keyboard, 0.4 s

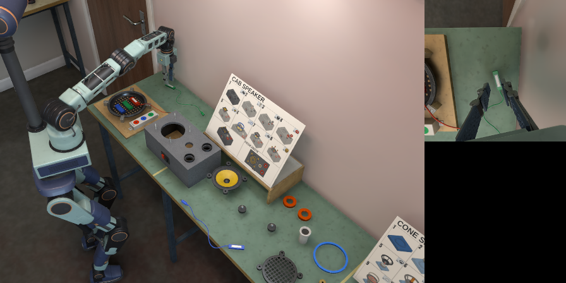R -223 1472 1865, -1 100 -1, 58 1 82, 30. Base. Camera 1532, 1 72 69, 100 -1 0

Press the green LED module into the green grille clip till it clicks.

> d3 f7 w1
